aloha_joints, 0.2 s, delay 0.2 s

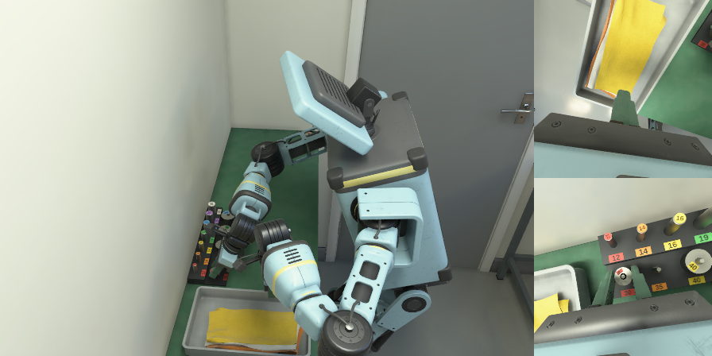R joints 93 -10 -93 77 -136 86 -89, 494 141 37, 49 0 -87, 0 -100 -1, 29. L joints 105 78 -80 142 -87 94 -106, 304 310 152, 0 0 -100, 17 -99 0, 0. Torso joints 456. Base. Camera 245 1122 1148, 7 -79 -60, -100 -9 0
[1.834, 1.367, -1.398, 2.485, -1.518, 1.634, -1.858, 0.00, 1.632, -0.175, -1.625, 1.349, -2.367, 1.496, -1.559, 0.26, 0.456, 0.000, 0.000, 0.000]

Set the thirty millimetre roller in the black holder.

[1.835, 1.366, -1.398, 2.485, -1.518, 1.635, -1.856, 0.00, 1.619, -0.177, -1.638, 1.337, -2.377, 1.484, -1.556, 0.00, 0.456, 0.000, 0.000, 0.000]
